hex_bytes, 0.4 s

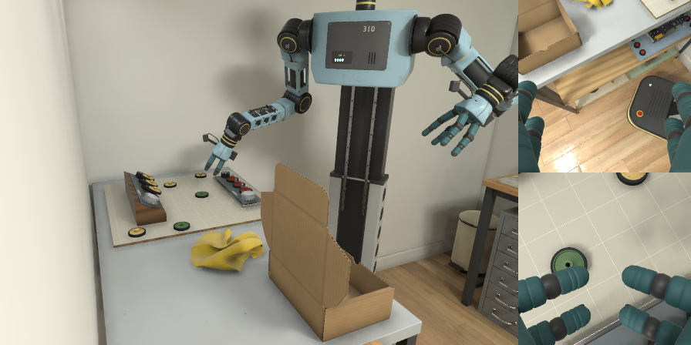R -181 442 1330, -50 86 3, 5 -1 100, 22, tips 19 -19 109, 19 20 108, -19 19 108, -19 -19 109. L 461 209 914, -65 76 3, 9 4 99, 112, tips 19 66 131, 19 -66 131, -19 -66 131, -19 66 131. Base. Camera 1374, 0 31 95, 100 -2 0

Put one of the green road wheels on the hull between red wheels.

8B56B98F788E7E16D9D058007E281780081881D80081581D8007DF81F800800800800800800000800800800800800800800800800800800800800800800
